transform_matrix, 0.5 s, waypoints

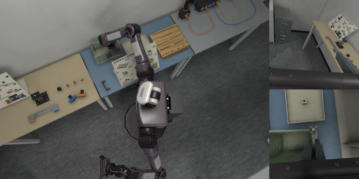R 299 -592 949, -32 -15 -93, -42 91 0, 5. L 427 371 1179, 90 -13 -42, 2 -94 33, 110. Base. Camera 173 215 2406, -2 -27 -96, -100 1 2
right matrix: -0.846 -0.425 -0.323 0.299 -0.396 0.905 -0.153 -0.592 0.357 -0.001 -0.934 0.949; gripper: 0.005
left matrix: 0.434 0.017 0.901 0.427 0.301 -0.945 -0.127 0.371 0.849 0.327 -0.416 1.179; gripper: 0.110
base: 0.000 0.000 0.000

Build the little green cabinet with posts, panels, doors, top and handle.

right matrix: -0.849 -0.421 -0.320 0.299 -0.393 0.907 -0.151 -0.591 0.354 -0.002 -0.935 0.943; gripper: 0.000
left matrix: 0.433 0.017 0.901 0.427 0.301 -0.945 -0.127 0.371 0.850 0.326 -0.414 1.179
